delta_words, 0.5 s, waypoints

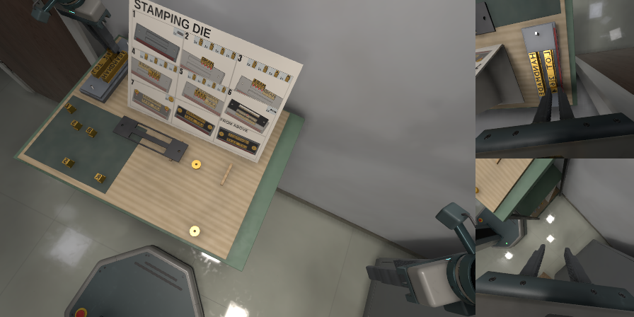R 344 512 -32, -1 100 1, 98 0 18, 50. L -317 652 581, 17 98 8, -90 12 41, 15. Base. Camera 717, 10 94 34, 99 -10 0

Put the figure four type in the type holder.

R right 0 L right 2 down 6 near 3 tipaway 2 tipleft 6 close 15 B500500500
